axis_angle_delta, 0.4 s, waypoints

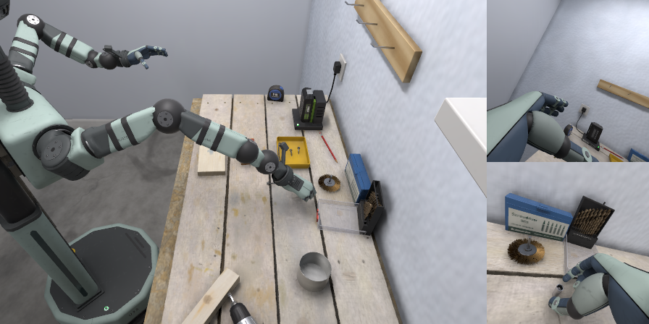R 574 -652 29, 42 8 -90, 19 -98 0, 18, tips 13 18 105, 13 60 105, 5 37 62, -9 34 55. L 542 81 230, 16 -98 -8, -95 -13 -28, 81, tips 13 10 103, 18 -89 104, 3 -89 105, -11 -90 102. Camera -17 -980 814, 49 51 -71, 72 -70 0

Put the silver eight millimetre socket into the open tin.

right position: 0.1 0.2 -0.4; gripper: 1.5; thumb: 0.0 0.4 0.0; index: 0.0 -0.3 0.0; ring: 0.0 0.0 0.0
left position: 0.0 0.1 0.1; rotation: -0.74 -0.63 0.22 0.1
